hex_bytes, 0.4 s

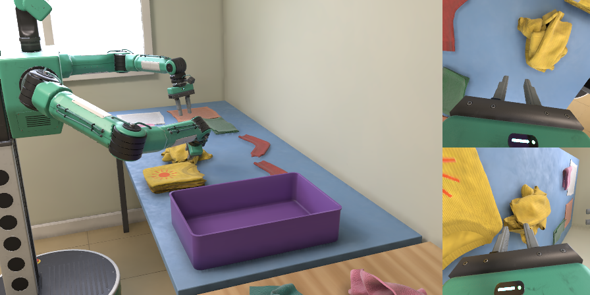R -142 667 1776, -24 71 67, -23 -71 67, 32. L -174 566 2038, 15 98 -9, -84 8 -54, 35. Base. Camera 740, -1 34 94, 100 2 0

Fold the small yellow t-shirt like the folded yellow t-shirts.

7FF7FB7FD800800800B4AB188D599076088165EAF5800800800
